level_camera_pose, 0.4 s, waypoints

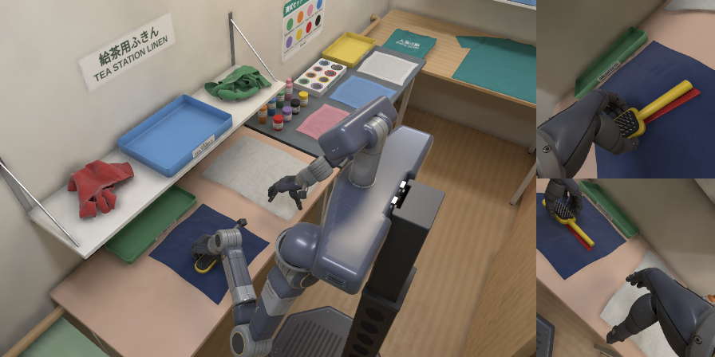R 67 1182 1013, 0 100 0, -93 0 37, 96, tips 15 -13 123, 21 106 124, 4 106 126, -12 107 121, -28 104 102. L -201 1255 827, 0 100 0, 81 0 -59, 53, tips 15 -13 124, 21 -81 125, 4 -81 125, -13 -81 122, -28 -78 109. Base. Camera 1279, 0 72 69, 100 0 0
R517796503500600500407500537096t500500500i500500500m500500500r500500500l500500500 L450814457500600500581500441053t500500500i500500500m500500500r500500500l500500500 B500500500

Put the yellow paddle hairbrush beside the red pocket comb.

R517795503t500501500 L449815457500600500581500441039t500492499i499504500m501502500r500502500
